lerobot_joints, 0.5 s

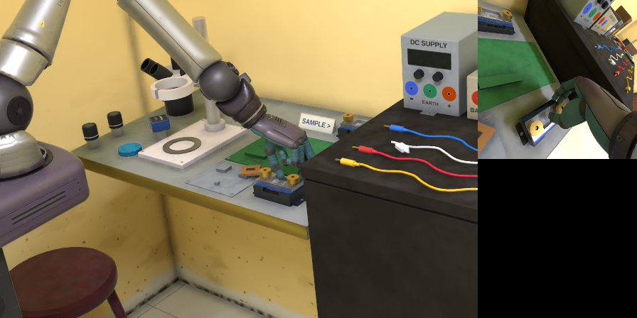R joints -6 52 -37 108 130 3 -82, 508 -246 50, 0 0 -100, 53 -85 0, 25, tips 15 27 125, 24 67 125, 6 67 125, -10 40 66, -22 39 59. Torso joints 668. Camera -593 -1151 742, 66 63 -41, 64 -76 -13
{"j1.pos": -6.4, "j2.pos": 52.1, "j3.pos": -36.7, "j4.pos": 108.4, "j5.pos": 129.6, "j6.pos": 3.0, "j7.pos": -82.3, "grip.pos": 26, "thumb_x.pos": 15.1, "thumb_y.pos": 26.9, "thumb_z.pos": 124.5, "index_x.pos": 23.8, "index_y.pos": 66.7, "index_z.pos": 125.1, "middle_x.pos": 6.3, "middle_y.pos": 66.8, "middle_z.pos": 125.2, "ring_x.pos": -9.8, "ring_y.pos": 40.4, "ring_z.pos": 65.7, "little_x.pos": -21.7, "little_y.pos": 39.4, "little_z.pos": 59.2, "t1.pos": 668.1}

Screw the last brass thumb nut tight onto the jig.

{"j1.pos": -2.8, "j2.pos": 52.3, "j3.pos": -37.5, "j4.pos": 108.5, "j5.pos": 128.7, "j6.pos": 5.9, "j7.pos": -84.3, "grip.pos": 25, "thumb_x.pos": 14.9, "thumb_y.pos": 27.1, "thumb_z.pos": 124.0, "index_x.pos": 23.5, "index_y.pos": 65.2, "index_z.pos": 125.8, "middle_x.pos": 6.3, "middle_y.pos": 66.3, "middle_z.pos": 125.3, "ring_x.pos": -9.9, "ring_y.pos": 40.2, "ring_z.pos": 65.0, "little_x.pos": -21.5, "little_y.pos": 39.5, "little_z.pos": 59.3, "t1.pos": 667.7}
